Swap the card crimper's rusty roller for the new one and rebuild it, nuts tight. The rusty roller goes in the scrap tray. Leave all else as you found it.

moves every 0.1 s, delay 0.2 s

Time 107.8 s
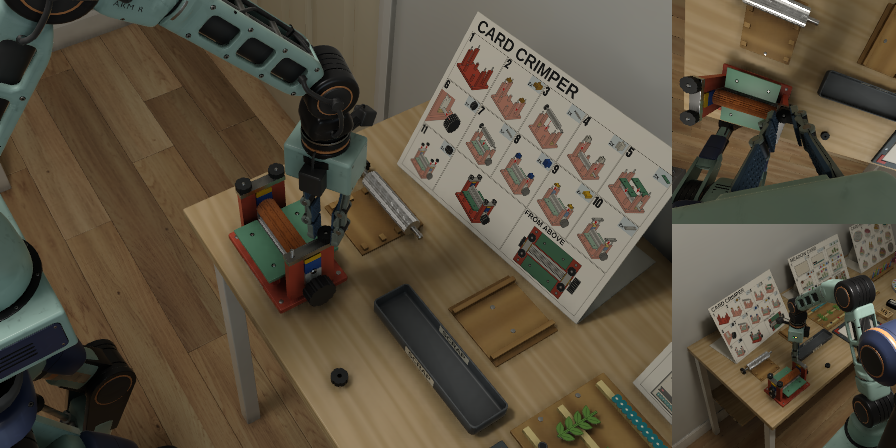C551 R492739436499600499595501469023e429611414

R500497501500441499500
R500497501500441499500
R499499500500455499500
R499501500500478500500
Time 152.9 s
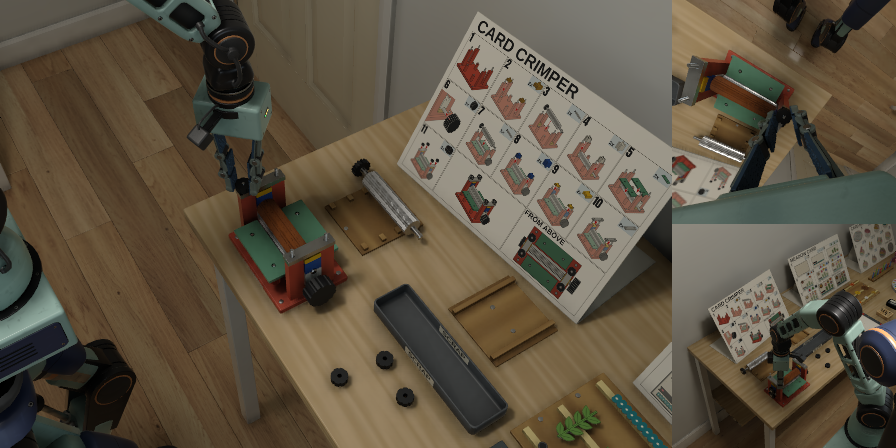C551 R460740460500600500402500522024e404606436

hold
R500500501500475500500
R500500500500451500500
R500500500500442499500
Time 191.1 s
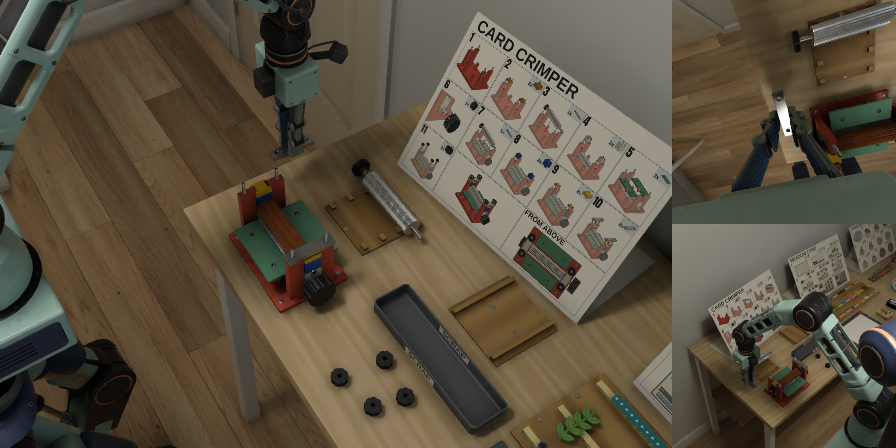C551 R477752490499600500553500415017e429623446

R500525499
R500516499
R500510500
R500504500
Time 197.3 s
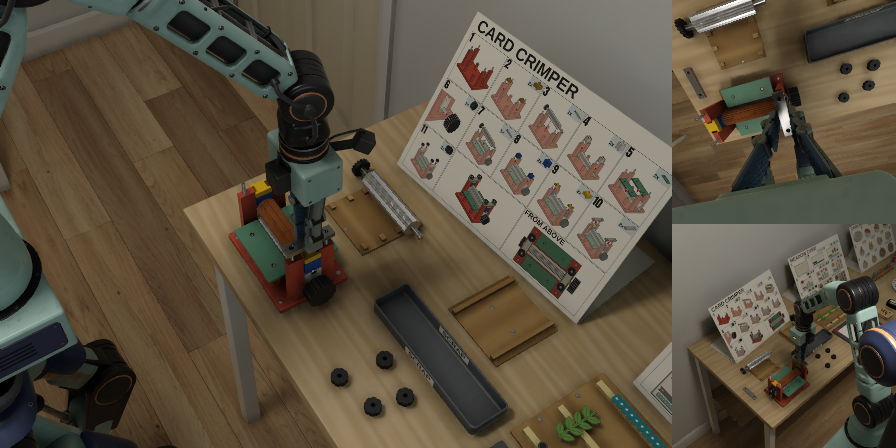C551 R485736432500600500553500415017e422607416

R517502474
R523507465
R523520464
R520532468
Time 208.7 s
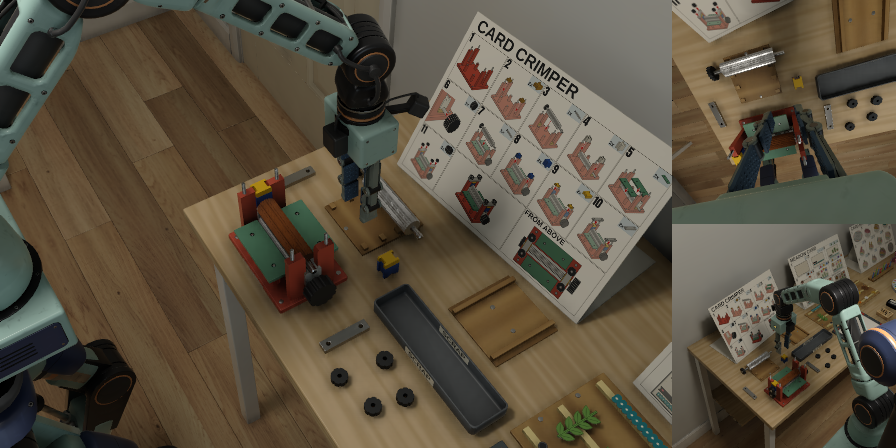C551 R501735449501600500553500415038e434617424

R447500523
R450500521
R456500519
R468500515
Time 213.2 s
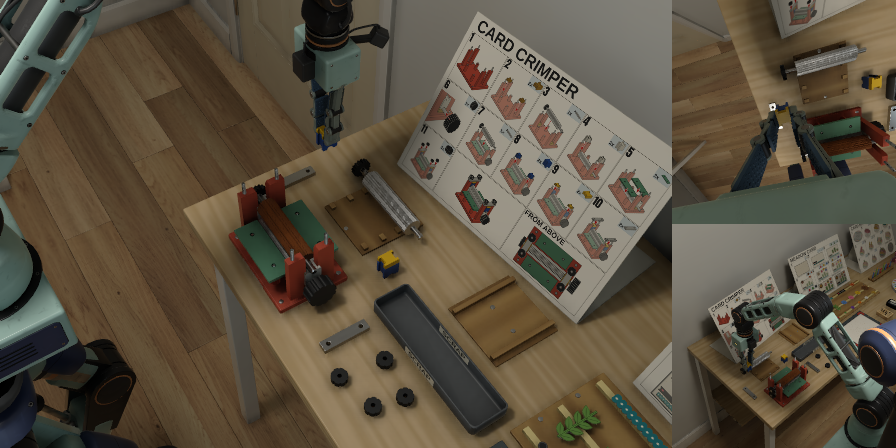C551 R493743490499600499553500415020e434626444

R500533500
R499526499
R500518499
R500510500
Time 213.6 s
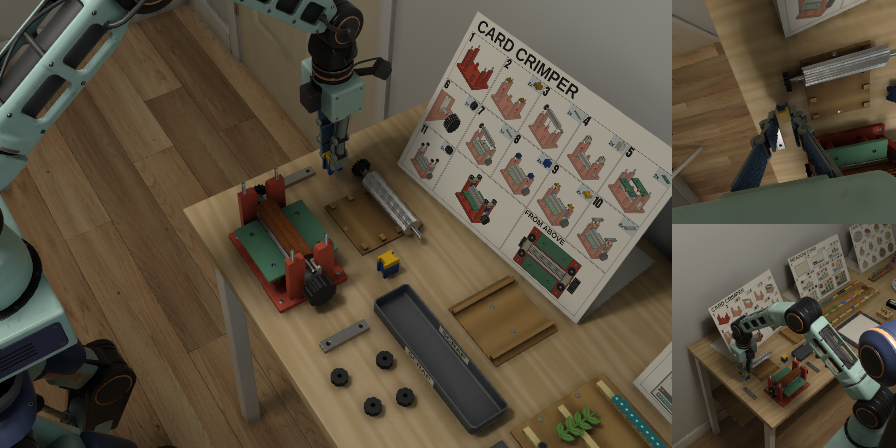C551 R494760491499600500553500415020e440635449

R500504500
hold
hold
R500502500500500500514
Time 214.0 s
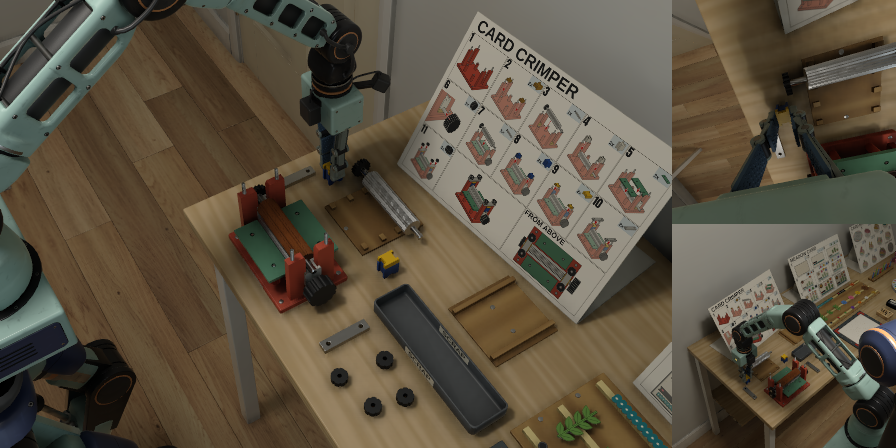C551 R494765491500600500553500415020e441638450

hold
hold
hold
R500499500
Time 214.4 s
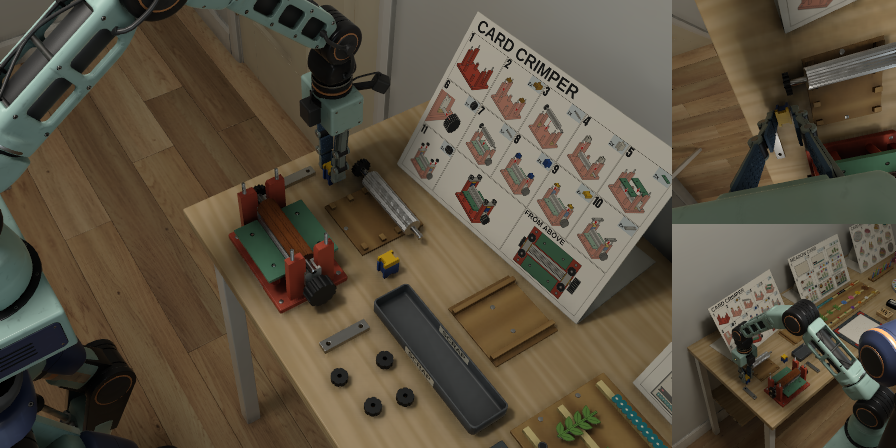C551 R494766491500600500553500415032e441638450

hold
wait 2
R500491500
R500481500500500500506
R500470500
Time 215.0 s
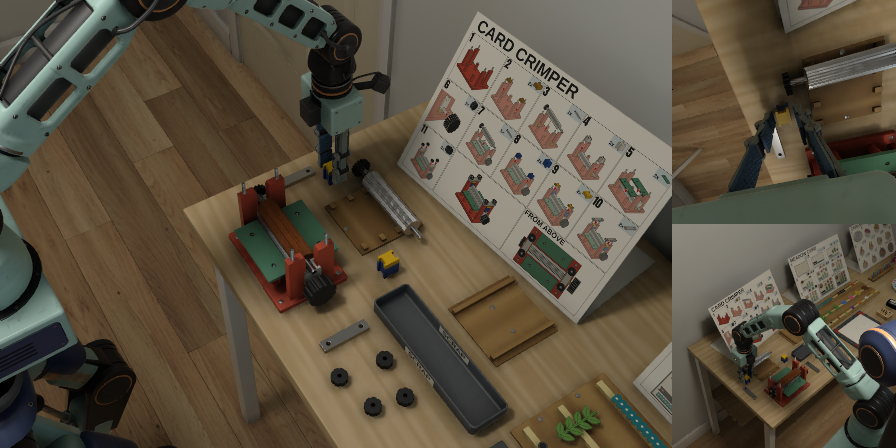C551 R494766491500600500553500415035e441638450

R499463499500502500500
R497459493500508500500
R493460485500515501500
R488462473500528501500
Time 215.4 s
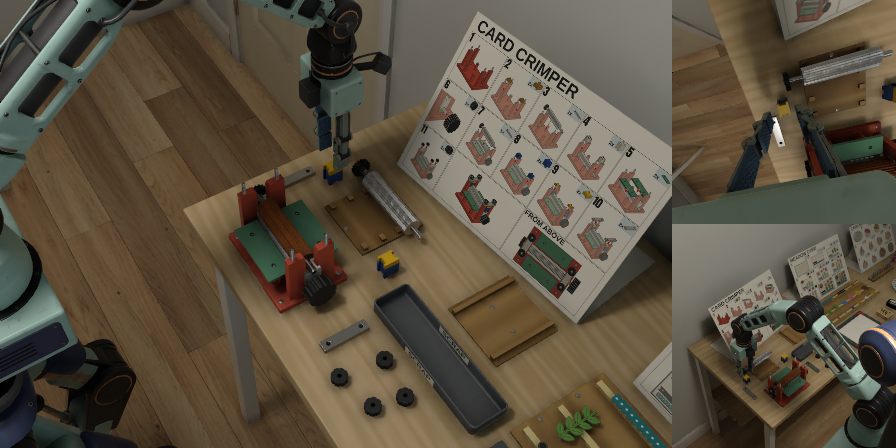C551 R494753491500600500552500414040e438631447

R483467462500541501500
R480477454500549501500
R478490449500552501500
R478498449499551501500
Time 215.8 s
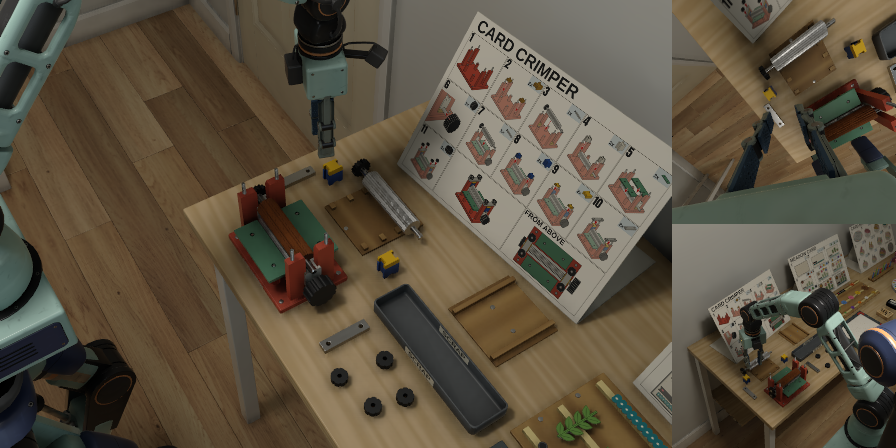C551 R489737480500600501513501401040e427618440

R478500450499551502500
R482500458500545501500
R487501469500534501500
R492506482499521501500
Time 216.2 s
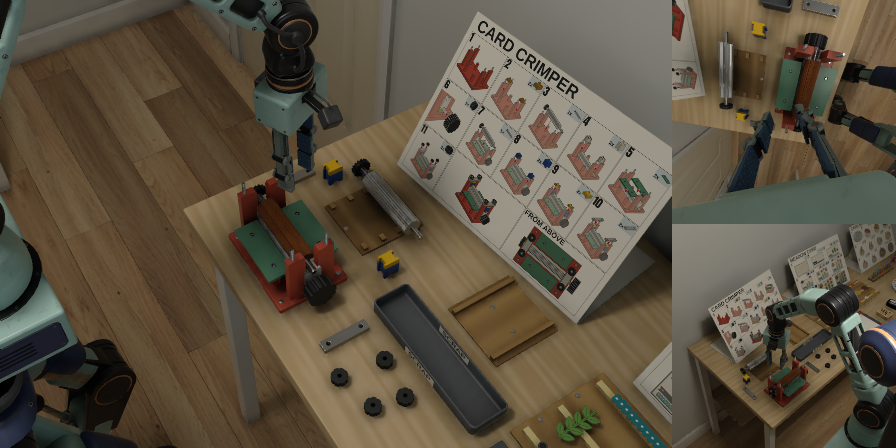C551 R479734458500600501438501421041e415608432

R497512492499509501500
R500519498
R500523500499500500500
R500519500
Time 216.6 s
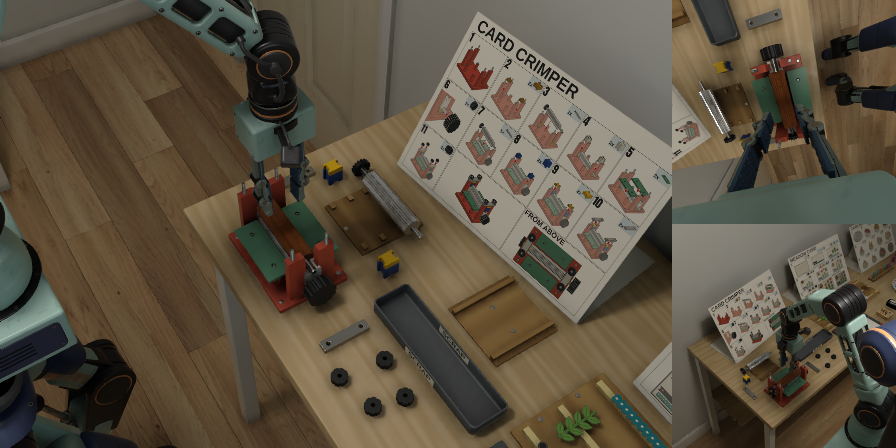C551 R475736449500600501415500448041e413607430

R500511500
R500505500
hold
hold
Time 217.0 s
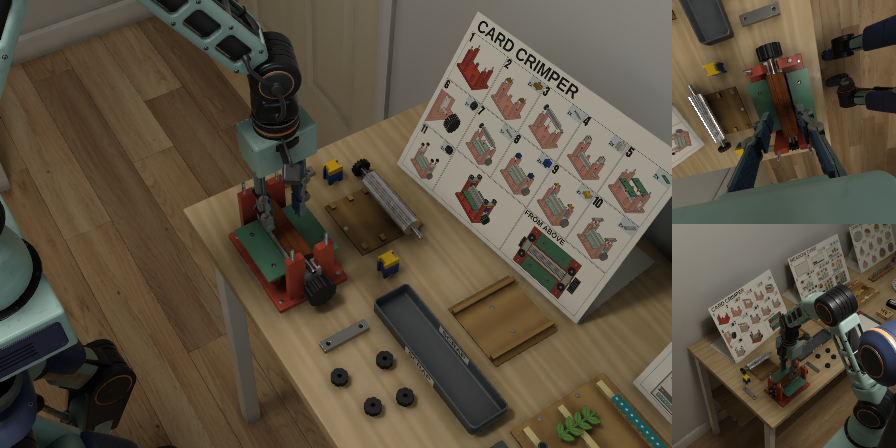C551 R475744449500600500415500448041e417610433

hold
R500506500
R500512500
R500518500
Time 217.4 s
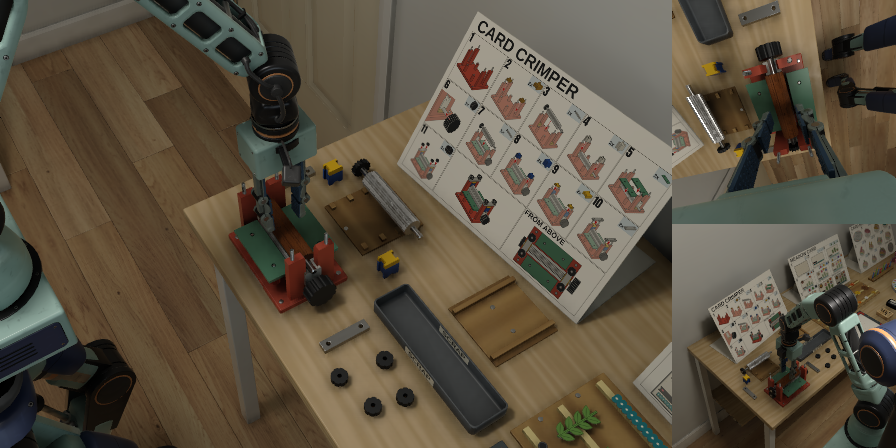C551 R475745449500600500415500448041e417610433

R500519500
R500515500
R500509500
hold
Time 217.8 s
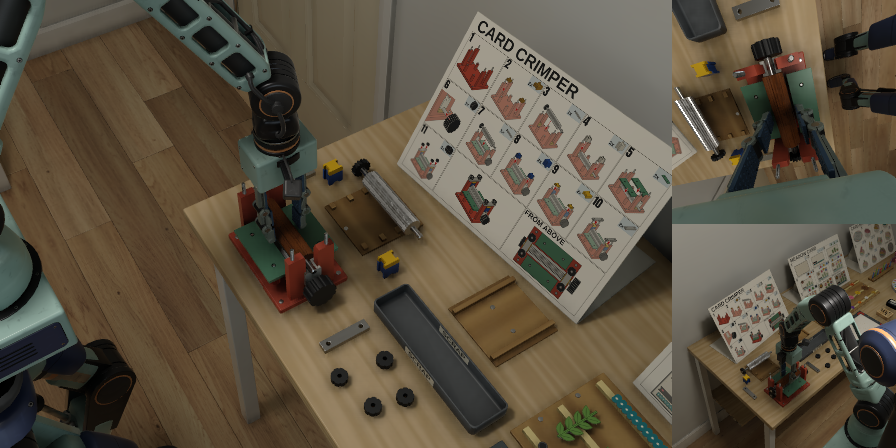C551 R475753449500600500415500448041e422613436

R500501500
hold
R500500500500500500460
hold
hold
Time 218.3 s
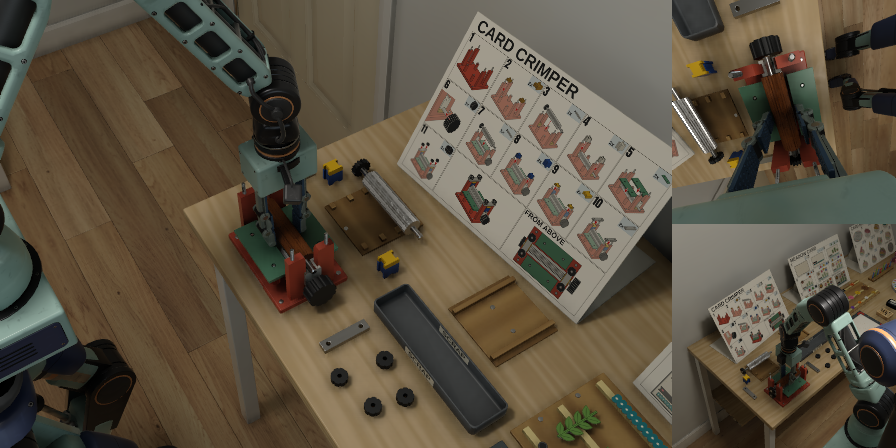C551 R475754449500600500415500448041e423614437

hold
hold
hold
hold
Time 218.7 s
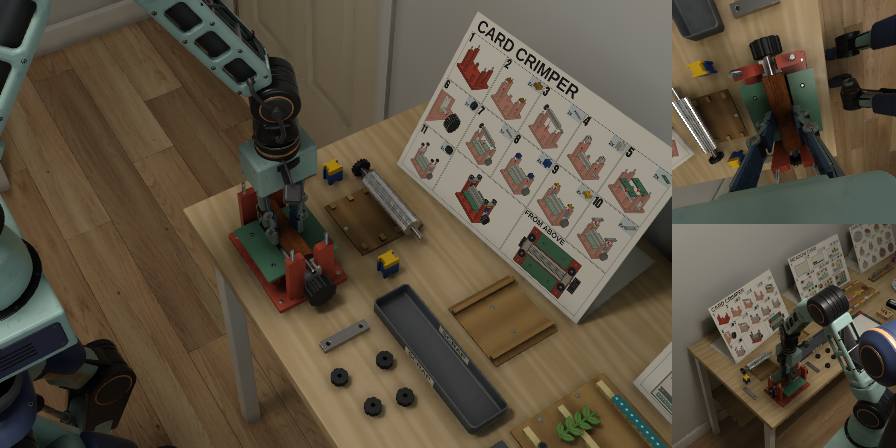C551 R475754449500600500415500448030e423614437

hold
R499491500
R499481500
R500469500
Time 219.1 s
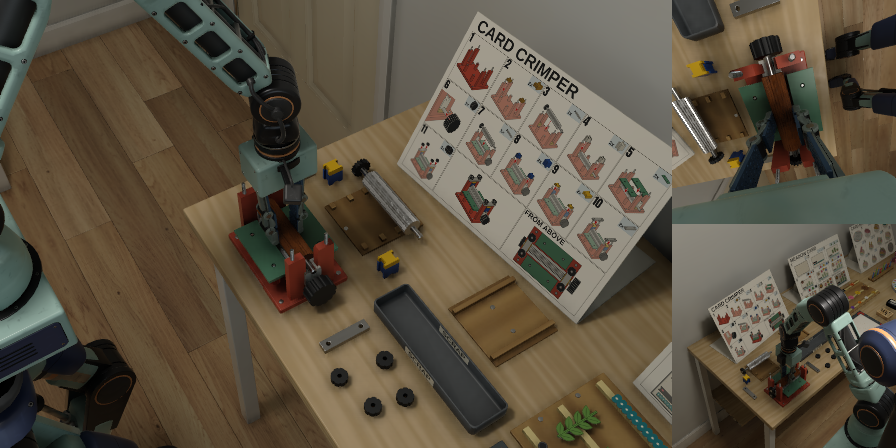C551 R475754449500600500415500448030e423614437

R500461500
R500460500
R500463500
R501476500
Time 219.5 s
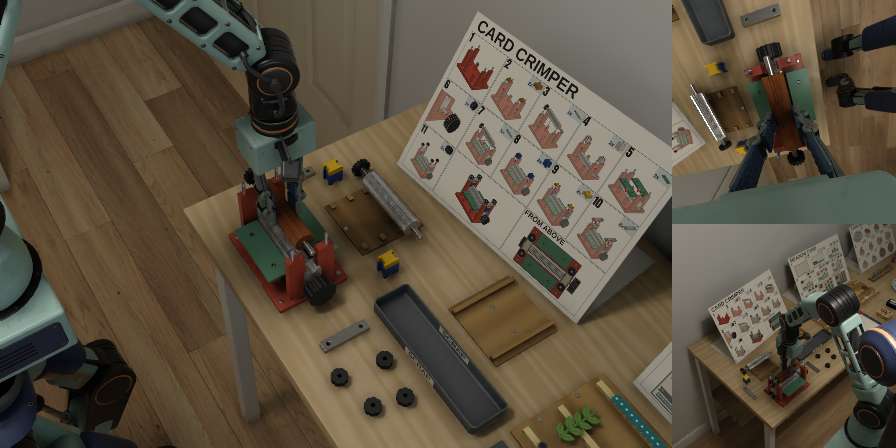C551 R475740449500600500415500448030e416609432

R501488500
R505497496
R512498490
R523499481
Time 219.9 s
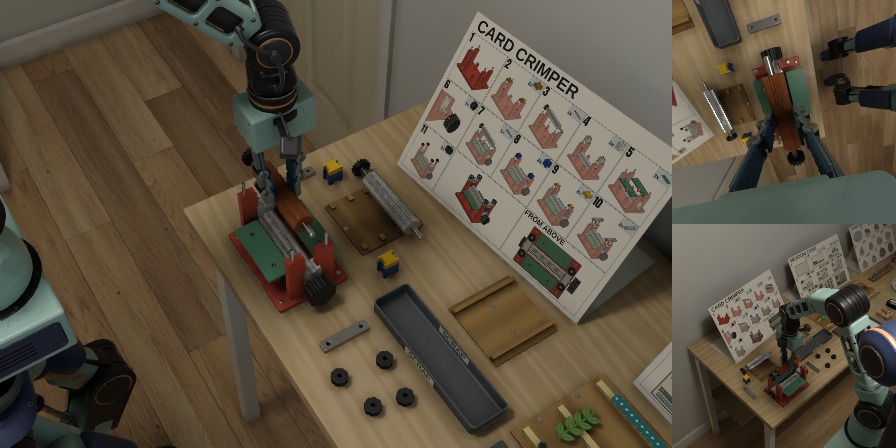C551 R475731449500600500415500448030e410605429

R533499474
R540499469
R543499466500500499500
R544499464
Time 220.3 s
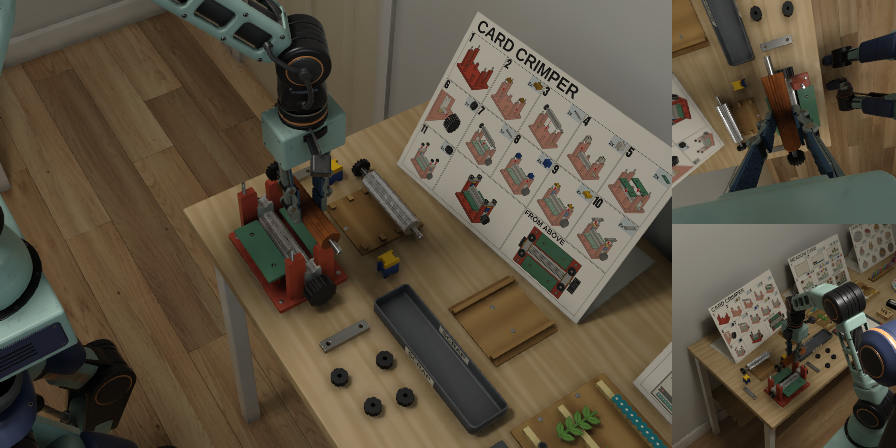C551 R487731439499600500415499448030e416607428

R544499464
R544499464
R544501465
R544512465
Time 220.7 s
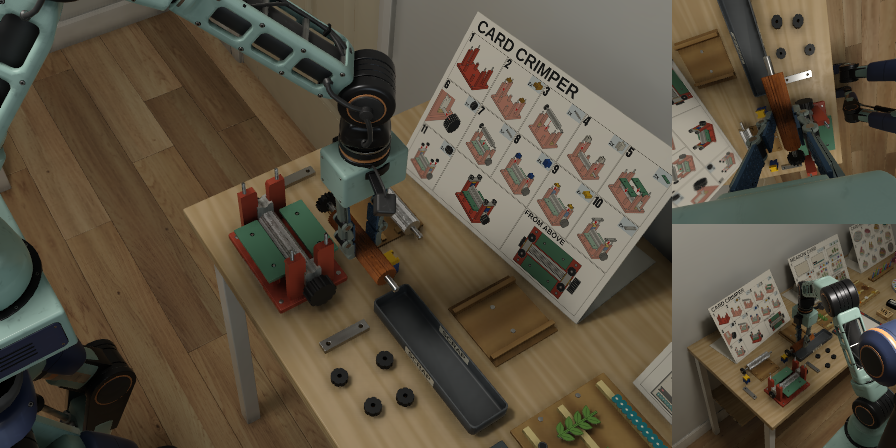C551 R506731423499600500415500447030e430614426

R543524466
R539533469
R532537474
R522537483
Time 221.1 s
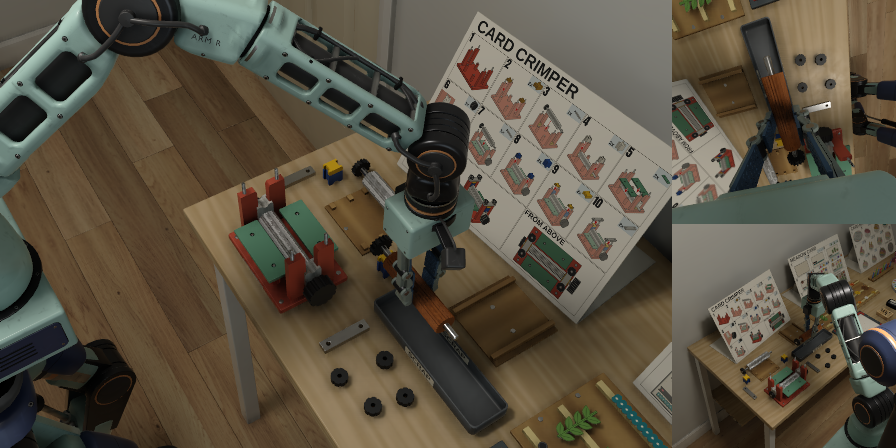C551 R525739408499600501415499448030e446626420

R512533492
R504525497
R501516500
R500508501
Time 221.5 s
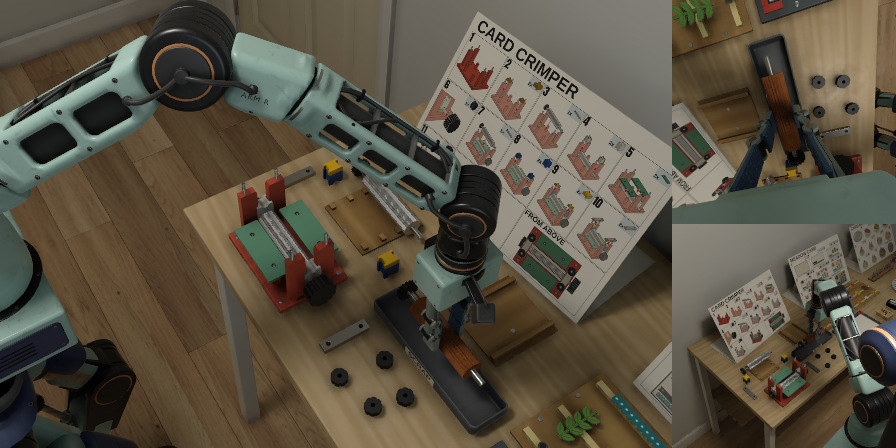C551 R533755401499600500415500448030e458640416

R500503501
hold
hold
hold
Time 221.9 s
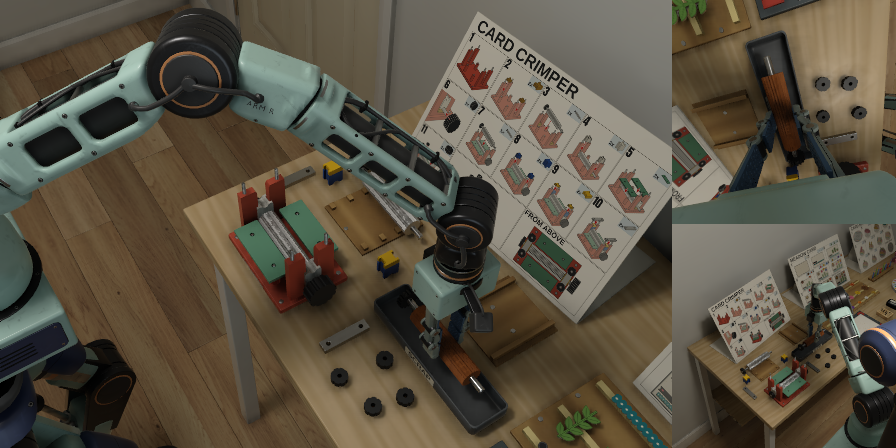C551 R534759402500600500415500448030e459643416

R498501501
R496505501500499500500
R497508501
R499510500
R500512500
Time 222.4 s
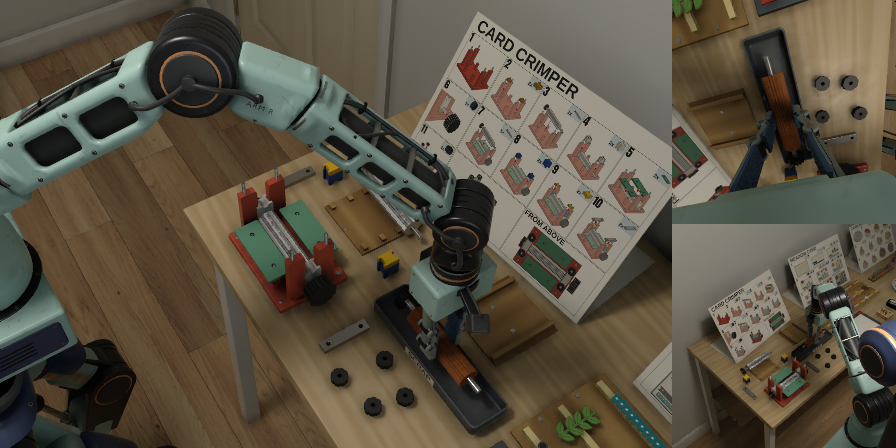C551 R533760402500600500415500447030e459643416

R500513500
R500510500
R500505500
hold
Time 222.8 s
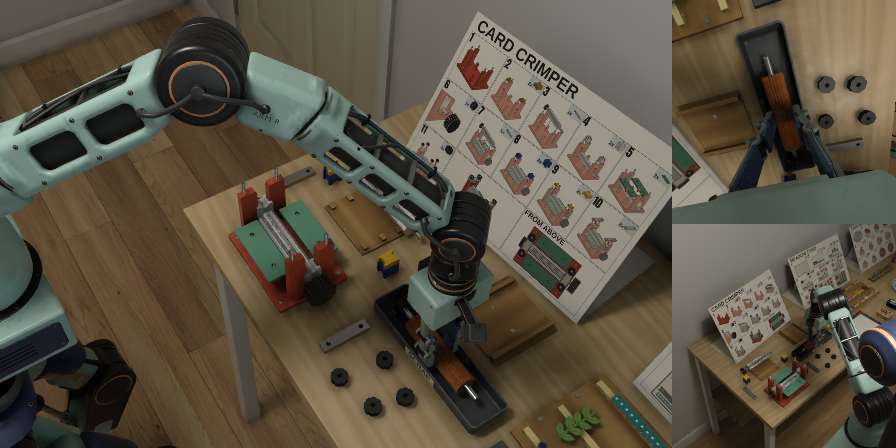C551 R533766402500600500415500447030e461646416

R500500500
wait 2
R500501500500500500510
R500501500500500500504
hold
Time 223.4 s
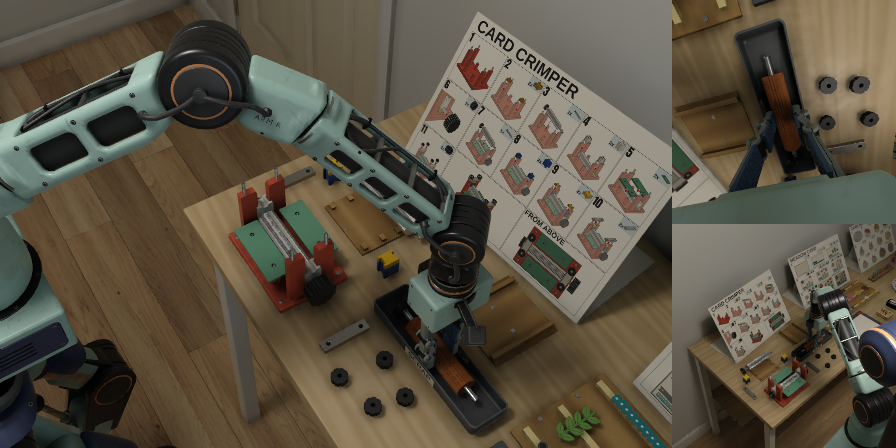C551 R533767402500600501415500447030e461647416

hold
hold
hold
hold
hold
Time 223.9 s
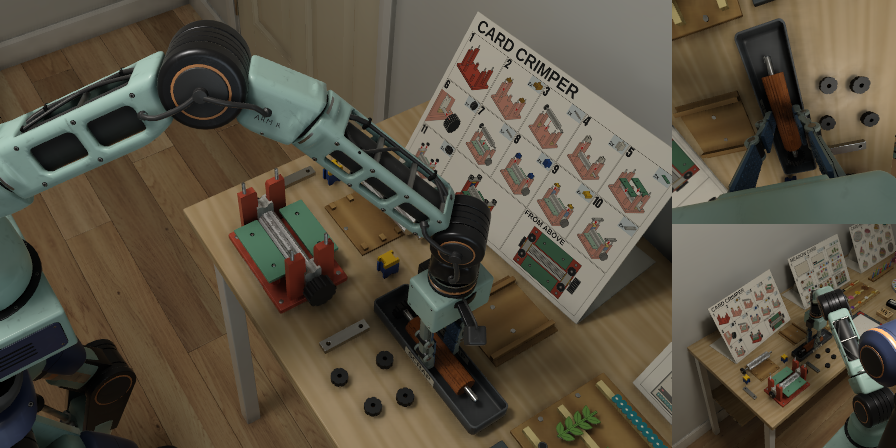C551 R533767402500600501415500447033e461647416

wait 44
R500494500
R500486500
R500477500
R500475501500500500507
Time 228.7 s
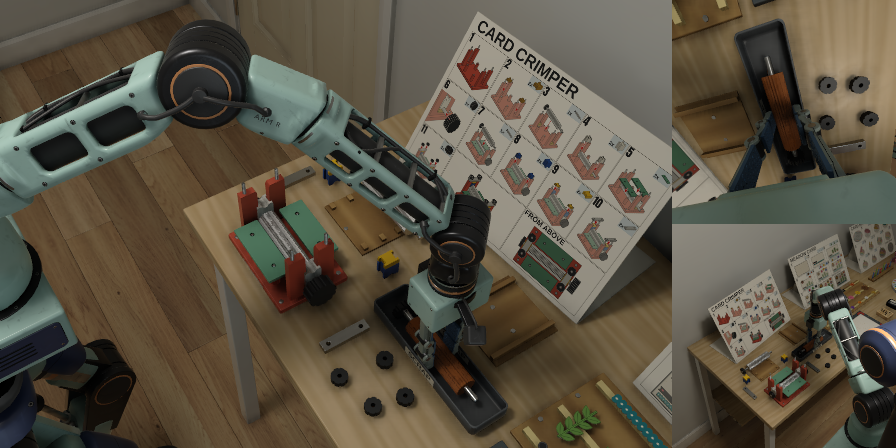C551 R533766402500600501415500447034e461646416

R499484506
R497495515
R494500529
R492500541
